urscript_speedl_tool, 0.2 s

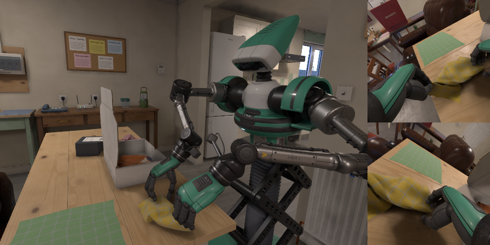R -62 390 623, 0 100 -10, -96 -2 -27, 32, tips 15 23 124, 21 71 125, 4 70 125, -12 72 122, -27 74 109. L 19 340 461, -11 96 25, 91 0 42, 0, tips 15 -48 121, 16 -60 126, 3 -55 124, -12 -51 121, -28 -54 109. Base. Camera 1205, 1 21 98, 100 -3 0

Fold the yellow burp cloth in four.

speedl(in_tool([-0.001, -0.001, 0.002, 0.00, 0.00, 0.00]), a=5) # right
rq_move(166) # right
set_thumb([0.000, 0.000, 0.000]) # right
set_index([0.000, 0.000, 0.000]) # right
set_middle([0.000, 0.006, 0.000]) # right
set_ring([0.000, 0.000, 0.000]) # right
set_little([0.000, 0.000, 0.000]) # right
speedl(in_tool([0.000, 0.000, 0.000, 0.00, 0.00, 0.00]), a=5) # left
rq_move(255) # left
set_thumb([0.000, 0.000, 0.000]) # left
set_index([0.000, 0.000, 0.000]) # left
set_middle([0.000, 0.000, 0.000]) # left
set_ring([0.000, 0.000, 0.000]) # left
set_little([0.000, 0.000, 0.000]) # left
set_base([0.000, 0.000, 0.00])
